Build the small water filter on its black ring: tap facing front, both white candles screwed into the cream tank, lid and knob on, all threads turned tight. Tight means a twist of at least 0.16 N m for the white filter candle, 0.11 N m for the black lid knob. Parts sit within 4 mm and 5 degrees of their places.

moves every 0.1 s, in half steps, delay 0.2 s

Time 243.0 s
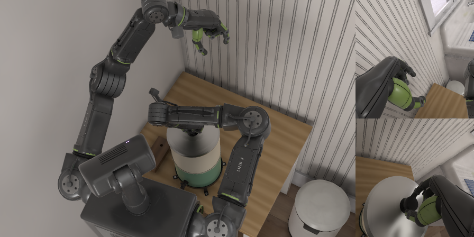C559 R480850444500600501594500533017t517525624i519567625m506545563r490543556l478541551e528794413 L504756457524596486409517462033t515486624i515420626m506457574r490460566l479461560e424773444

R498510501499530498500t508530489i500473490
R498510501500532500500
R497508500500532500500
R499508498500530500500t509530489i505474491
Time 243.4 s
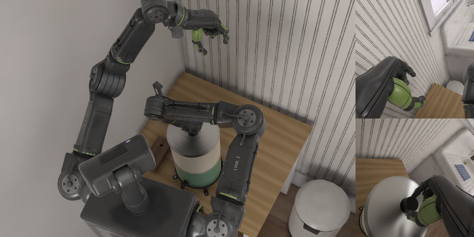C559 R480850445500600501599500515017t517525624i515567625m506545563r490543556l478541551e525794414 L503756457524596486409517462033t515486624i515420626m506457574r490460566l479461560e424773444

R499508498500526500500
R500508497499520498500
R500498500500494500500t509529490i502472490
hold
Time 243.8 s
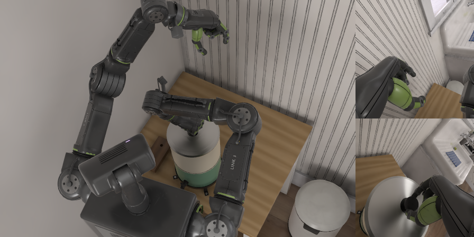C559 R480850444500600501600500496016t517526624i518568625m506545563r490543556l478541551e522792414 L503756457524596486409517462033t515486624i515420626m506457574r490460566l479461560e424773444

hold
hold
Rt503528490i505473490
R499502498
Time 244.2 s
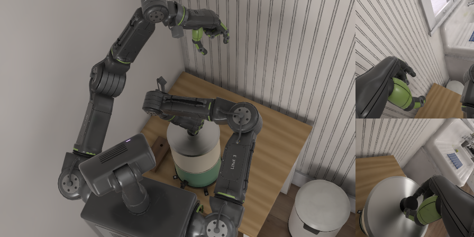C559 R480850445500600501600500500016t521526624i515568625m506545563r490543556l478541551e522791414 L504756457524596486409517462033t515486624i515420626m506457574r490460566l479461560e424773444

R500504497
R501506494500506500500t501528490
R500508497500516500500
R500508497500524500500
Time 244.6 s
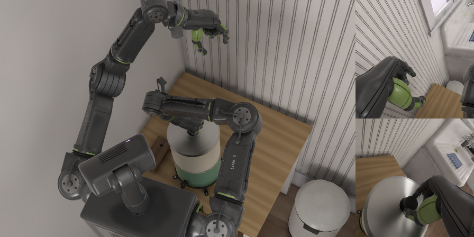C559 R480850444500600502600500499016t522526624i516568625m506545563r490543556l478541551e522791414 L503756457524596486409517462033t515486624i515420626m506457574r490460566l479461560e424773444

R502508496498528501500
R502510496497526500500
hold
R501508494
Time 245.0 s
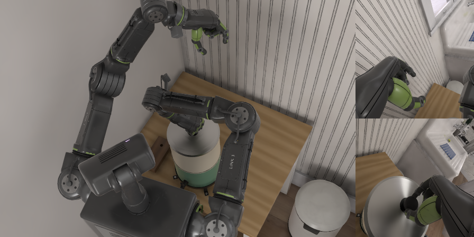C559 R480850445500600501598500481016t517525624i517568625m506545563r490543556l478541551e520791414 L503756458524596486409517462033t515486624i515420626m506457574r490460566l479461560e424773444

hold
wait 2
R501500494500496500500t505527491i502474491
R502500493500494500500t505524493i501477492e500492497
R502502493t505521494i502479494
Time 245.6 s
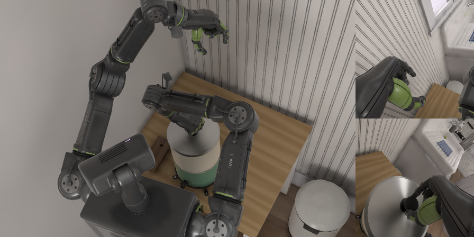C559 R480850445500600501598500479016t517525624i517568625m506545563r490543556l478541551e520790414 L503756457524596486409517462033t515486624i515420626m506457574r490460566l479461560e424773444

Rt505520495i503482495
Rt504519495i503483495
Rt503518495
R500498497500500500500i501484495
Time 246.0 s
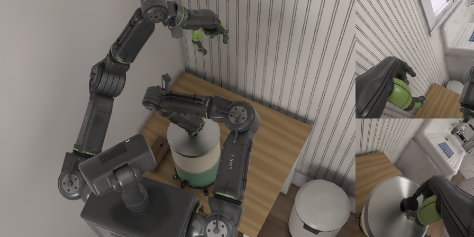C559 R480850444500600502598500482017t518525624i516568625m506545563r490543556l478541551e520789414 L503756457524596486409517462033t515486624i515420626m506457574r490460566l479461560e424773444

Rt502517495
hold
hold
R499500496t501515497i502486497
R498502497500502500500t501506499i501494499
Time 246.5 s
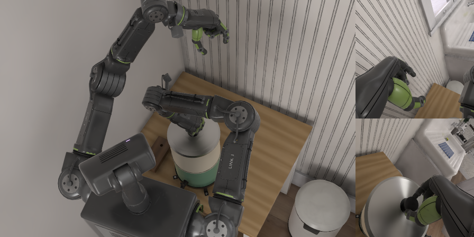C559 R481850444500600501598500483017t518525624i515568625m506545563r490543556l478541551e520789414 L503756457524596486409517462033t515486624i515420626m506457574r490460566l479461560e424773444

Rt500499500i500501500
R500502497498502501500t500497500i500502500
Rt500495500i500504500
R499496498500500500500t499492500i500508500m500499504r500500503l500499503
R499474498t498494500m500499506r500499504e495478494
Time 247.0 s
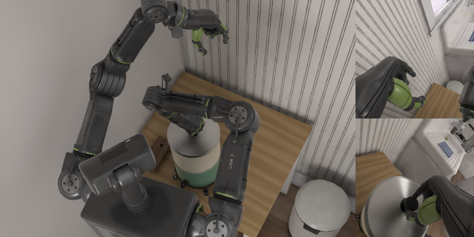C559 R480850444500600501598500481020t518523624i515570625m506545563r490543556l478541551e520789414 L503756457524596486409517462033t515486624i515420626m506457574r490460566l479461560e424773444

R500448493500498500500i500504500r500498507l501498506e494452485
R500430477m500500506l500499504e497430472
R500426457t499500500m500500506r499500503l500500503e496412458
R503434438r500500502l500500502e495402446
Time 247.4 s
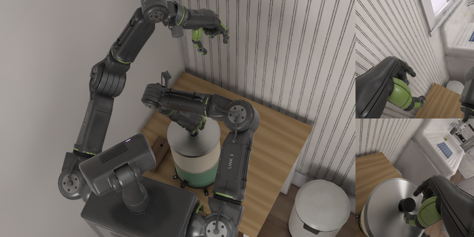C559 R480843443500600501598500482030t516516624i515577625m506544568r490541561l479540555e519780411 L503756458524596486409517462033t515486624i515420626m506457574r490460566l479461560e424773444

R503446428r500500502e494406439
R502460436r500499503e494426445
R501474452l501500501e493450458
R501486474e496476478
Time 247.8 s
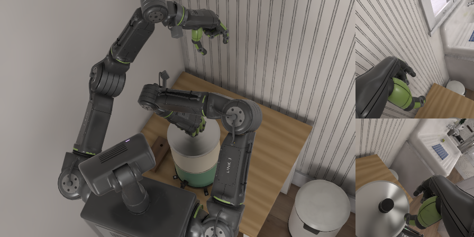C559 R481830430500600501598500482030t515516624i515577625m506544574r490541565l478539558e518760398 L503756457524596486409517462033t515486624i515420626m506457574r490460566l479461560e424773444

Rl500500501
hold
hold
hold
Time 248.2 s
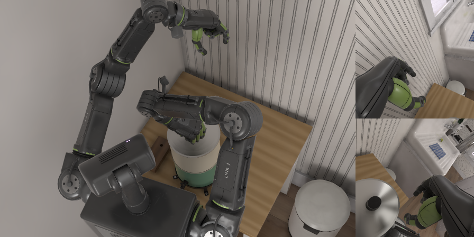C559 R481828426500600501598500482030t515516624i515577625m506544574r490540566l479539559e517757395 L503756457524596486409517462033t515486624i515420626m506457574r490460566l479461560e424773444

hold
R501496494
hold
hold
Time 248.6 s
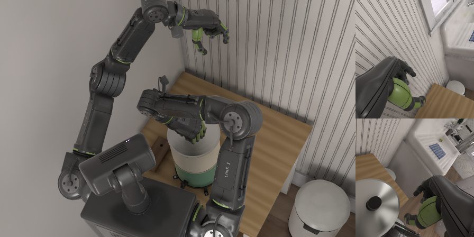C559 R481828426500600501598500482030t515516624i515577625m506544574r490540566l478539559e517757395 L503756457524596486409517462033t515486624i515420626m506457574r490460566l479461560e424773444

hold
hold
hold
hold
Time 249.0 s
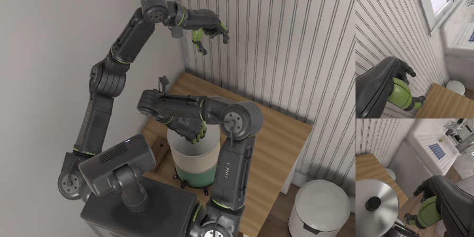C559 R481828426500600501598500482030t515516624i515577625m506544574r490540566l478539559e518757395 L503756457524596486409517462033t515486624i515420626m506457574r490460566l479461560e424773444

hold
hold
hold
hold
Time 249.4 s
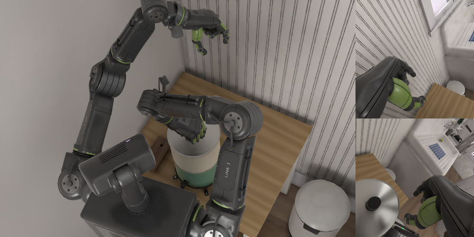C559 R481828426500600501598500482030t515516624i515577625m506544574r490540566l478539559e518757395 L503756457524596486409517462033t515486624i515420626m506457574r490460566l479461560e424773444

hold
